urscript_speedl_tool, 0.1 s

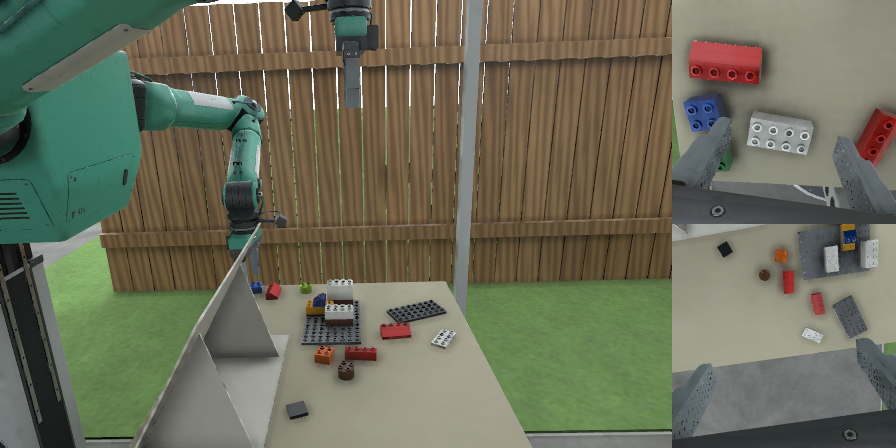R 25 18 780, 0 100 0, 0 0 100, 110. L -232 444 1035, 1 100 0, -13 0 -99, 80. Base. Camera 521, -1 29 96, 100 4 0

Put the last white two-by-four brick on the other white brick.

speedl(in_tool([0.000, 0.000, 0.000, 0.00, 0.00, 0.00]), a=5) # right
rq_move(0) # right
speedl(in_tool([-0.048, 0.003, 0.082, 0.00, 0.00, 0.00]), a=5) # left
rq_move(69) # left
set_base([0.000, 0.000, 0.00])
